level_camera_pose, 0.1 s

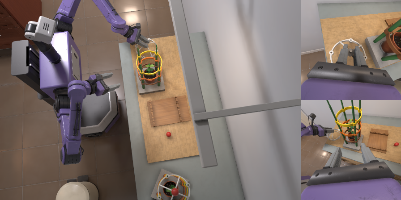R -206 1166 468, 67 59 46, 57 0 -82, 60. L -52 1357 784, 73 65 -19, -25 0 -97, 22. Base. Camera 1477, -2 95 30, 100 2 0
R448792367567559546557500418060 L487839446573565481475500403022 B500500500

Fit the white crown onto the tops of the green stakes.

L487837446573565480474500404000
